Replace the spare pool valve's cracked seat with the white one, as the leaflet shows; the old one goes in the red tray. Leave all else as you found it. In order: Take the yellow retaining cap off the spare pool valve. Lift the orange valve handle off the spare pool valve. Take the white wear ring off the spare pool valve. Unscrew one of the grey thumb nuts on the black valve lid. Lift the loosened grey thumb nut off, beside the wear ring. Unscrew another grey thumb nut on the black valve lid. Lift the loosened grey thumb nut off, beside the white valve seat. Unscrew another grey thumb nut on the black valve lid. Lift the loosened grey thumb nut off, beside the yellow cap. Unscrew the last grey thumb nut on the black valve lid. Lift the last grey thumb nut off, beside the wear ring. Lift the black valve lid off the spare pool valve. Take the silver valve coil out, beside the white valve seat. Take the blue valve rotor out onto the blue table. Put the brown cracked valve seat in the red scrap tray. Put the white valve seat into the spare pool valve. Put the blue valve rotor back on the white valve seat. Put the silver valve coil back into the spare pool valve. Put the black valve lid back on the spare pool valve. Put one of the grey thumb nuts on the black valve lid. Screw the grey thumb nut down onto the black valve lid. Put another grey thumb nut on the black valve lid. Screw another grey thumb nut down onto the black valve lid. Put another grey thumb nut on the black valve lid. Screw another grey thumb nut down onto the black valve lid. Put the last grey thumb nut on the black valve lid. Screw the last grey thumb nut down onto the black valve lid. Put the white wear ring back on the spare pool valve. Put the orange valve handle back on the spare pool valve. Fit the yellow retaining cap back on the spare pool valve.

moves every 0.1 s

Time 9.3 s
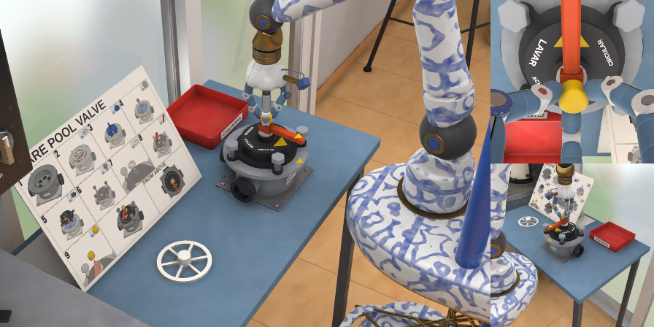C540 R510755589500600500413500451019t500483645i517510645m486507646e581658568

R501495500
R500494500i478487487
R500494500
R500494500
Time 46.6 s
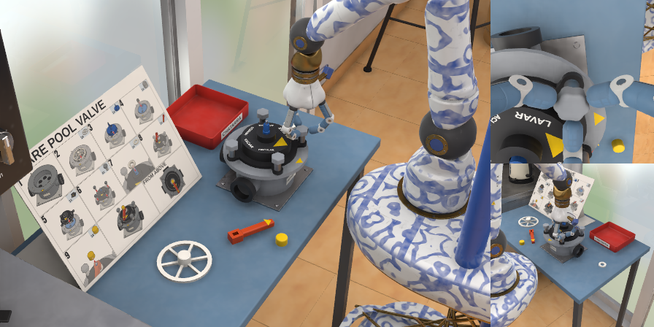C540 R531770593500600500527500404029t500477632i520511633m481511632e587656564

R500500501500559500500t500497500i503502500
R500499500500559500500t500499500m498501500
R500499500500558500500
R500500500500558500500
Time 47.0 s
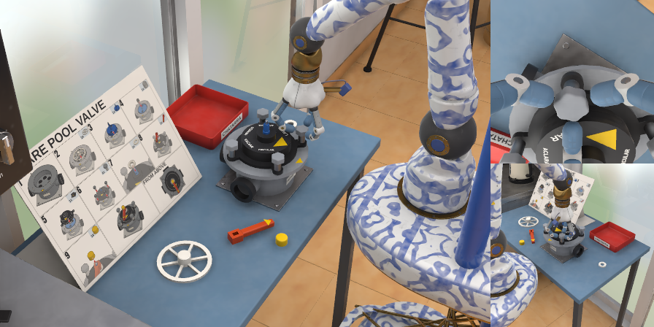C540 R531769593500600500442500419034t500475632i523512633m479512632e587656563

R500500500500559500500
R500500500500558500500m499500500
R500500500500559500500
R500500500500559500500
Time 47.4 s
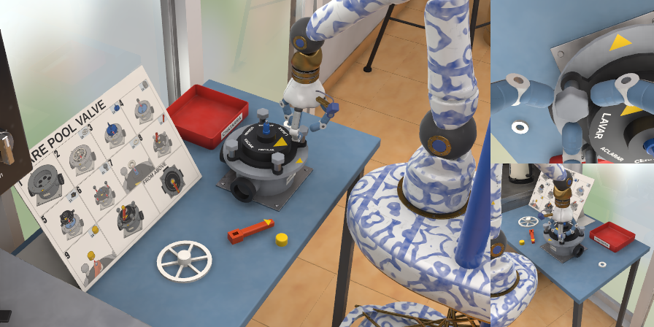C540 R531770593500600500400500493035t500475632i523512633m478512632e587656563

R500500500500558500500i499500499
R500500500500559500500
R500500500500558500500
R500499500500559500500
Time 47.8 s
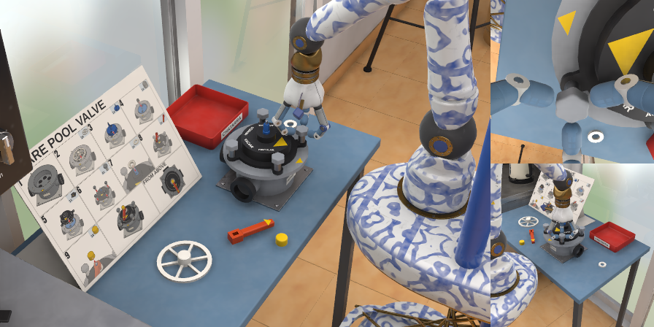C540 R531770593500600500432500573034t500475632i522512632m478512632e587656563

R500499500500558500500
R500500500501559500500
R500500500501558500500
R500500500500558500500
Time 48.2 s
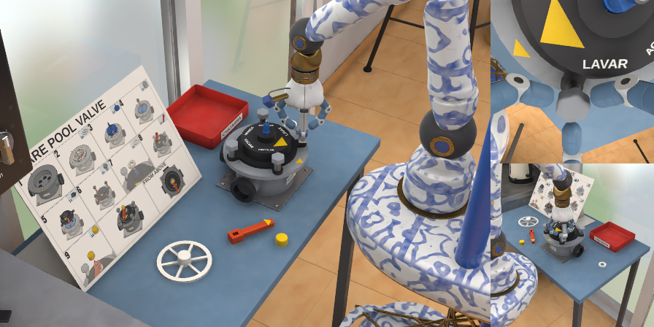C540 R531769593500600500513500599034t500475632i522512632m478512632e587656562

R501500500500558500500
R500500500500559500500
R500499500500559500500
R500499500501558500500
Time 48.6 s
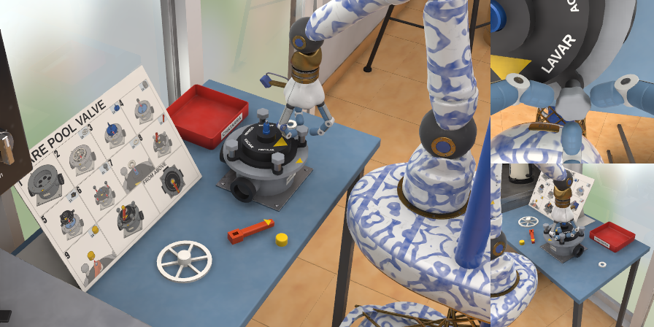C540 R531769593500600500585500553034t500475632i522512632m478512632e586656562

R500500500501555500500t500503500i498499500m502499500
R500500500500535500500t500505500i496498500m504498500
R500500500500512500500m504498500
Rt500503500i496498500m504498500
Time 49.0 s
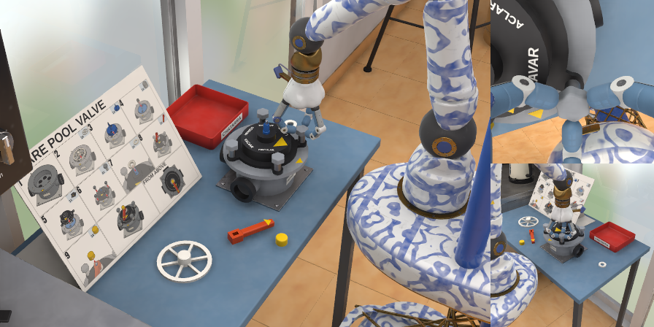C540 R531770593500600500599500513027t500479633i519511632m481511632e586656562

R500500500500496500500t500498500i500500501m504498500
R500500500500475500500m502499500
R500500500500453500500t500502499i496497498m503498498
R500500500500443500500t500506497i492495495m507497495
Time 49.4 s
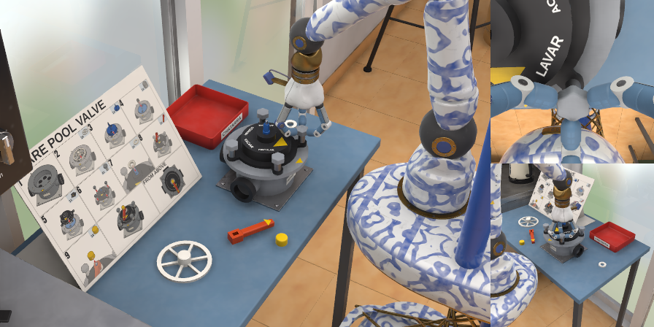C540 R531769593500600500582500557026t500479632i518511633m482509632e586656562

R500500501500442500500t500508496i488493492m511495493
R500499500500441500500
R500499500499441500500i490493493
R500499500499441500500
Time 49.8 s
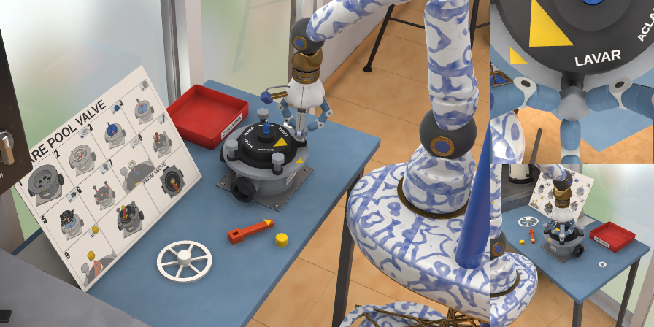C540 R531770593500600500508500600024t500480632i517511632m483508632e587656562

R499499500500441500500
R499499500500442500500
R500499500500441500500
R500499500500441500500
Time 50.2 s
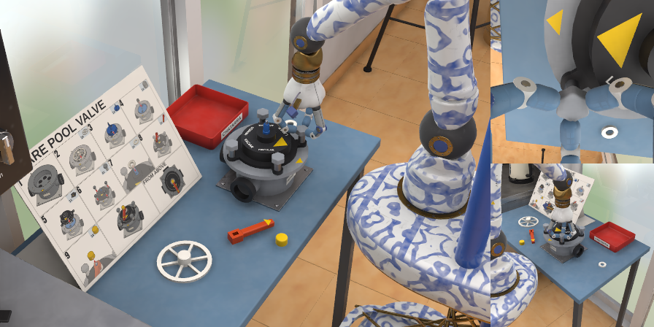C540 R531770593500600500428500569024t500480632i517511632m483508632e587656563

R500499499500441500500
R500499499500442499500
R500499499500441499500
R500499499499441500500
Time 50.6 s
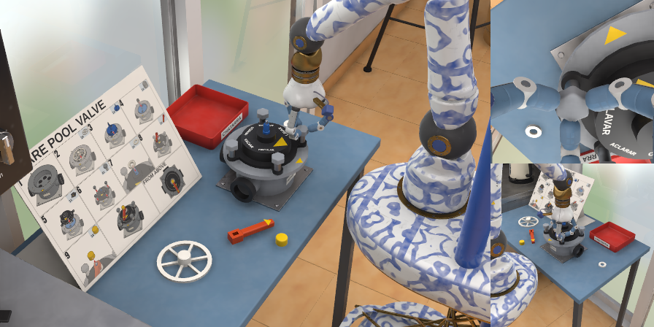C540 R531769593500600500401500487024t500480632i517511632m483508632e587656563

R500499499499441500500
R500499499500441500500
R500499499500440500500
R501499499500440500500
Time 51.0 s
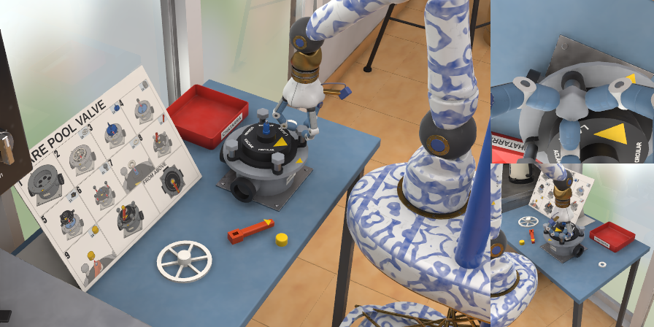C540 R531769593500600500447500415024t500480632i517511632m483508632e587656563

R501499500500441500500i491493494m511497494
R501499500500441500500
R501499500500442500500
R501499500500441500500
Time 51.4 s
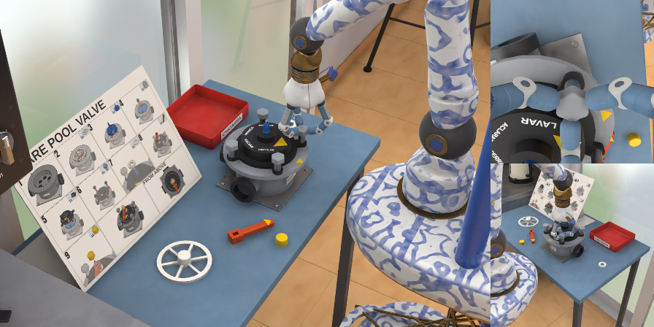C540 R531769593500600500533500406024t500480632i517511632m483508632e587656564

R501499500500444500500
R501499500500465500500
hold
hold
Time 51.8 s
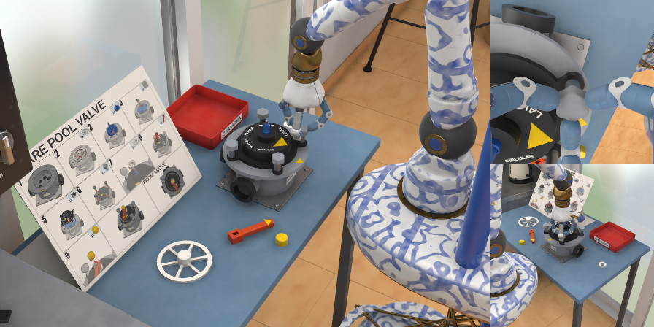C540 R531769593500600500569500427024t500480632i517511632m483508632e588656564

hold
Rt500503498i495497497m506499497
R501500500500501500500t500500499i499500500m501500500
R501500500500502500500t500499500i501500500m499500500
R500499501500506500500t500499500i501501500m499501500
R500500501500525500500t500498500i502501500m498501500
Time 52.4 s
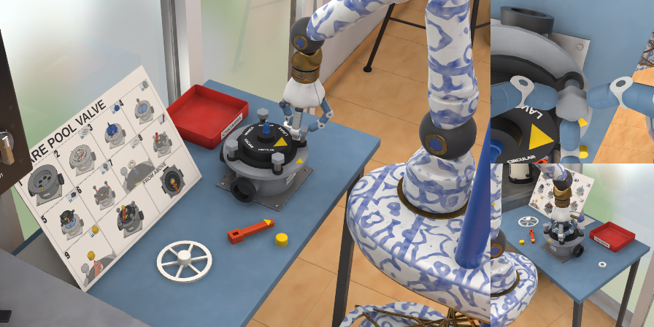C540 R531769593500600500565500424027t500478632i519511633m481509632e588656564

R500500500500547500500t500497500i502501500m498501500
R500500500500557500500i503501500m498501499
R500500500500559500500
R500500500500558500500m498502500
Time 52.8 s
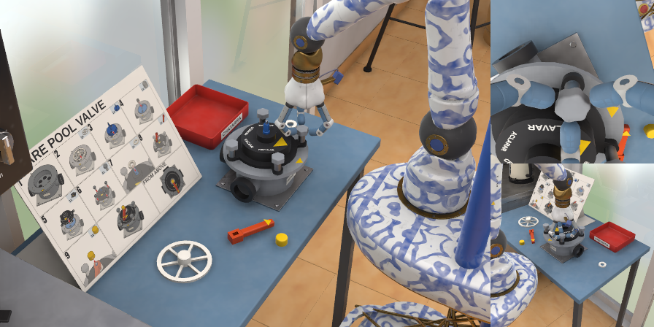C540 R531769593500600500494500400032t500475632i521512633m479510632e587656563

R500499500500559500500m499502501
R500499500500558500500t500499501
R500500500500558500500
R500500500500559500500m500501500
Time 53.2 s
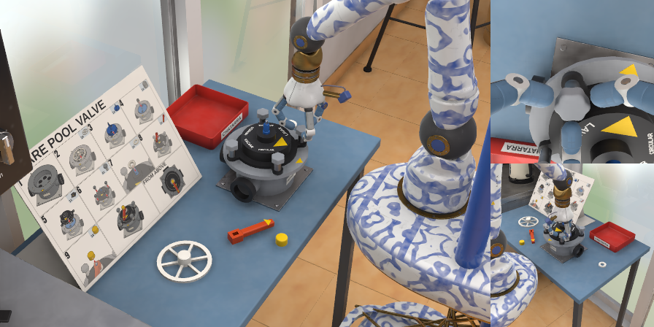C540 R531769593500600500418500442034t500474633i522513633m478512633e587656563

R500500500500558500500
R500500500500558500500
R500500500500559500500
R500500500500559500500
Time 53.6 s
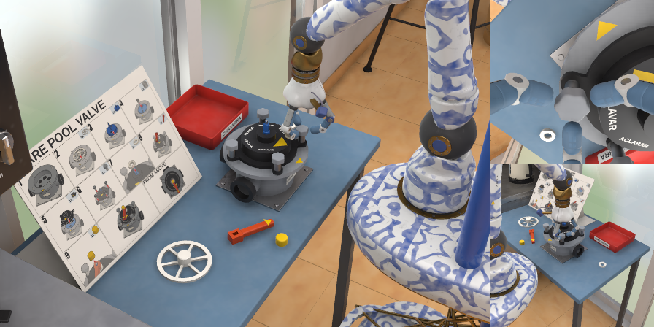C540 R531769593500600500404500526035t500474633i522513633m478513633e587656563

R500500500500558500500
R500500500500558500500
R500499500500559500500
R500499500500559500500
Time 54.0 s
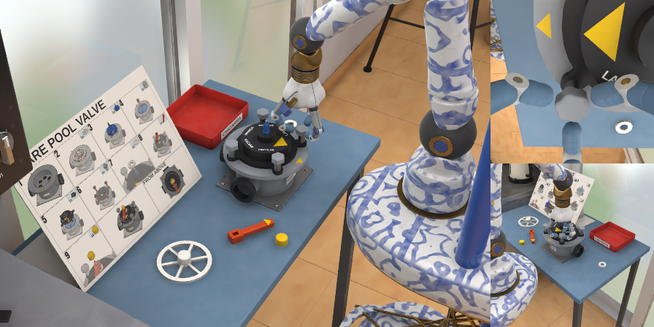C540 R531769593500600500459500591035t500474633i522513633m478513633e587656563

R500500500500559500500
R500500500501559500500
R500500500501558500500
R500500500500558501500
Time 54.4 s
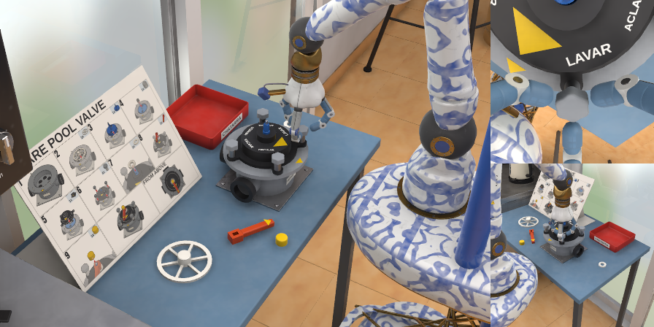C540 R531769593500600500545500589035t500474633i522513633m478513633e586656562

R500500500500558501500
R500499500500558500500
R500499500500554500500t500503500i497498500m502499500
R500500500500534500500t500506500i495497500m504498500
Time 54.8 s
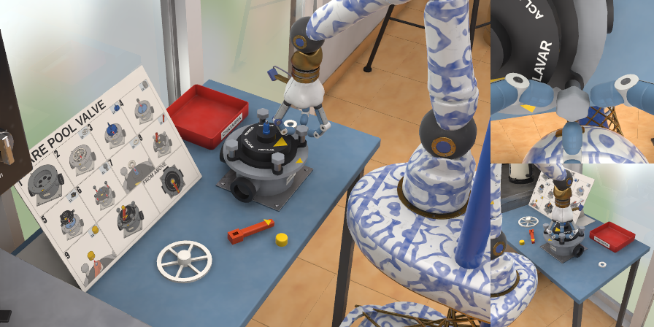C540 R531769593500600500597500524034t500475633i521512633m478512632e587656562

R500500500500513500500m504498500
Rt500504500i495497500m504497500
R500500500500496499500t500498500i500500499m504497500
R500500500500475500500t500501498i496498497m503498498
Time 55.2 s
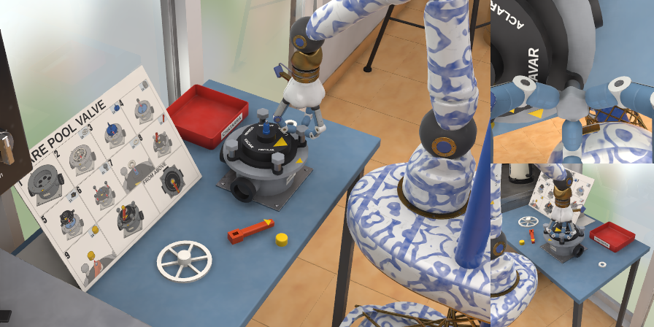C540 R531769593500600500599500515026t500479633i518510634m482510633e586656562

R500500500500453500500t500505496i492495494m507497495
R500500500500442500500i491494494m508497494
R500499500500440500500t500506497i491494494m509497495
R500499500500441500500t500506497i490493494m509496495
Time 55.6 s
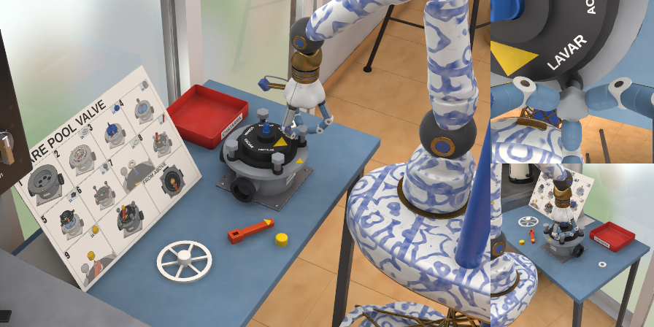C540 R531769593500600500559500581024t500480632i517510632m483509632e587656562

R500499500500441500500m510496494
R500499500500441500500
R500499500500441500500
R500499500500441500500i490493493
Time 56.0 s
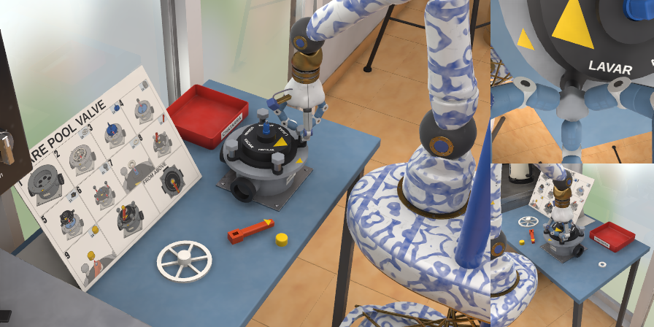C540 R531769593500600500475499597024t500480632i517510632m483509632e587656562

R500499500499441500500
R500499499500441499500
R500499500500440499500
R500499500500441500500
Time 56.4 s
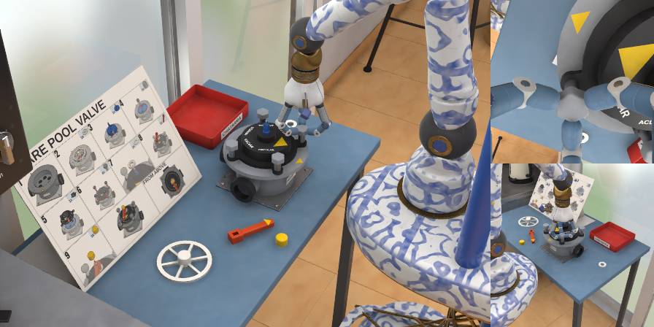C540 R531769593500600500409500541024t500480632i517510632m483509632e587656563

R500499500500441500500
R500499500500441500500
R500499499500441500500
R501499500500441500500
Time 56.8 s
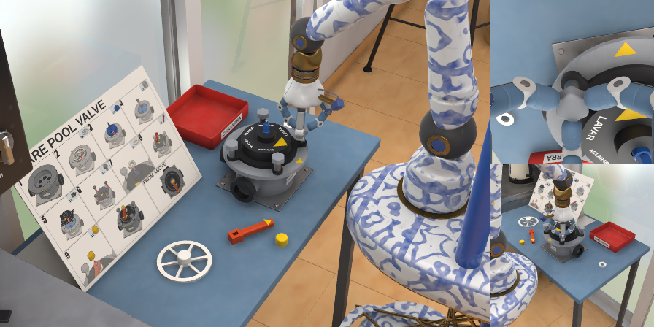C540 R531769593500600500410500456023t500480632i517509632m483509632e587656563

R501499500500441500500
R500499500500441500500
R500499500500440500500
R500499500500441500500
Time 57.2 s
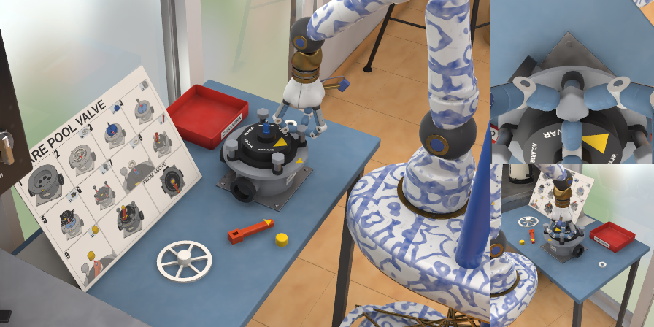C540 R531769593500600500479500402023t500480632i517509632m483509632e587656563

R501499500500442500500
R500499500500441500500
R500499500500446500500
R500499500500466500500
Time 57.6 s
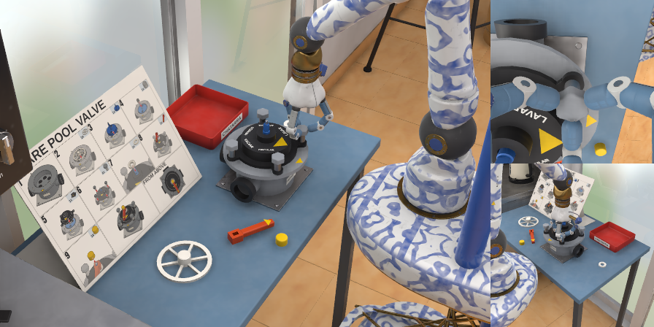C540 R531769593500600500560500420023t500480632i517509632m483510632e588656564

R500499500500488500500
Rt500505497i492494494m508497495
Rt500503498i493494495m506498496
Rt500503499i495496497m505498498
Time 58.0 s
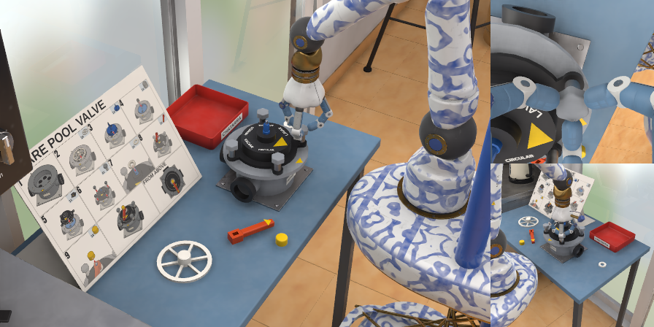C540 R531769593500600500569500427024t500480632i518509632m483510632e588656564

Rt500501499i498499499m502499499
R500500500500501500500t500500499i500501500m499500500
Rt500499500i500501500
R500500500500505500500t500498500i501501500m498501500
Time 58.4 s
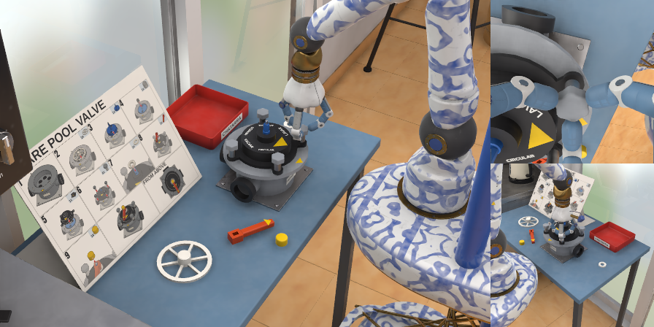C540 R531769593500600500568500427026t500478632i519510633m482510632e588656564

R500500500500526500500t500498500i502501500
R500500500500547500500t500497500i503502500m497502500
R500500500500556500500
R500499500500559500500
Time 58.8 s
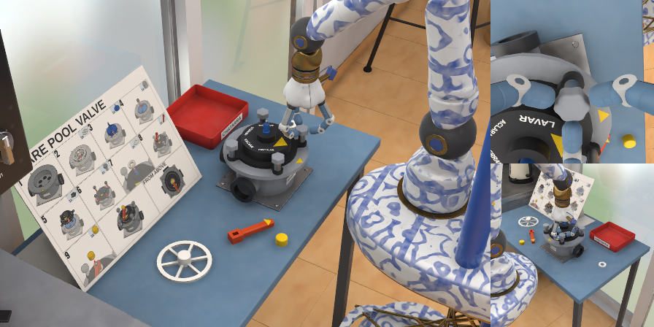C540 R531769593500600500516500401033t500475632i521512633m479512632e588656563

R501499500500559500500m499501500
R500500500500558500500
R500500500500558500500t500500501
R500500500500559500500
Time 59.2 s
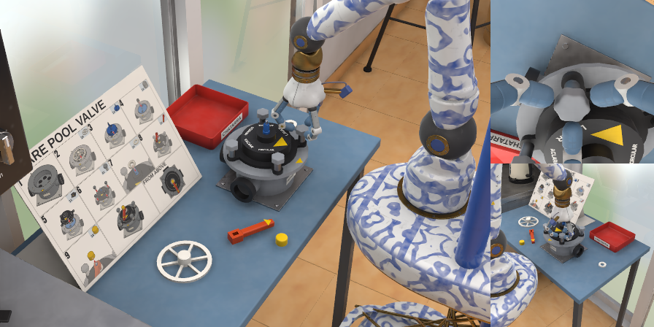C540 R531769593500600500434500425034t500475632i522512633m478513632e588656563

R500500500500559500500
R500500500500559500500
R500500500500559500500
R500500500500559500500
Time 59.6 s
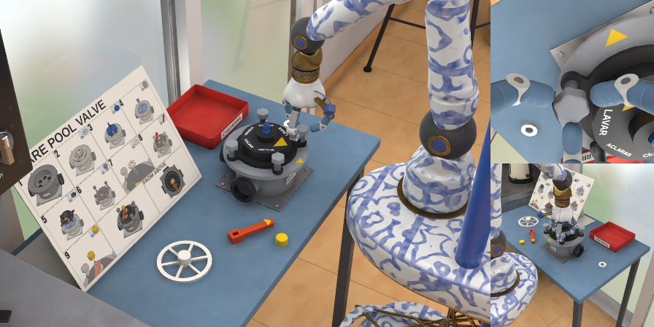C540 R531769593500600500400500505034t500475633i522512633m478513632e587656563

R500500500500558500500
R500499500500559500500
R500499500500558500500
R500500500500558500500
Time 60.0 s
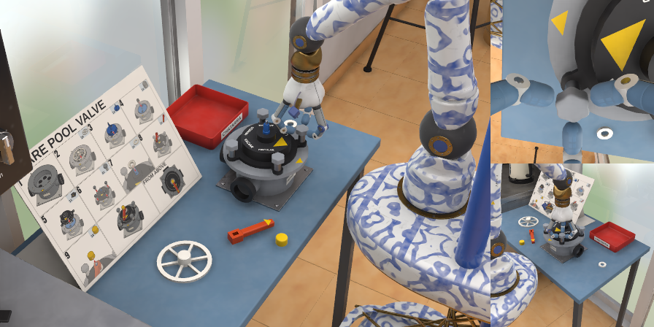C540 R531769593500600500440500580034t500475633i522512633m478513632e587656563

R500500500500559500500
R500500500500558501500
R500500501501558501500
R500500500501558500500
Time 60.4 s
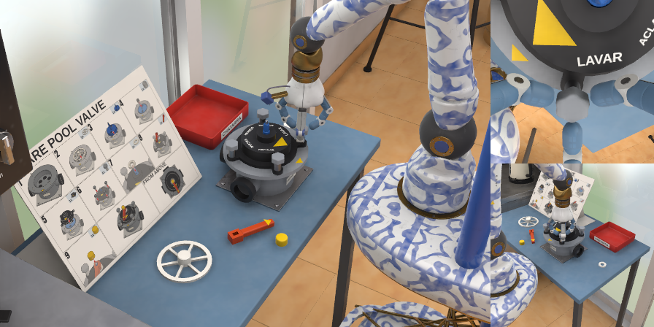C540 R531769593500600500525500597034t500475633i522512633m478513632e587656562

R500500500500558500500
R500499500500555500500t500503500i497499500m502499501
R500499500500535500500t500505500i495498500m504498501
R500500500500513500500t500505500i495497500m504497500
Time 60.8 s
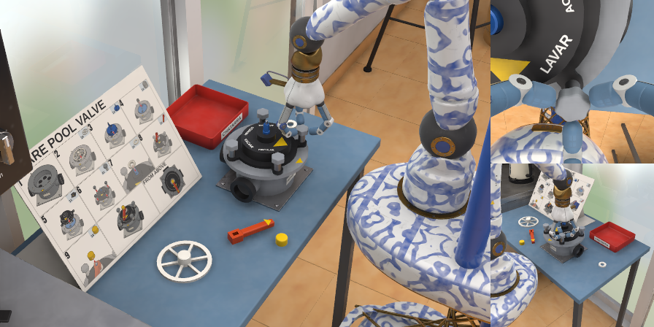C540 R531769593500600500583500556030t500478633i520512633m480512633e587656562

Rt500504500i495497500m505497500
R500500500500496500500t500498500i499500500m505497500
R500500500500475500500t500501498i496498497m504498497
R500500500500453500500t500504496i492495494m507496494
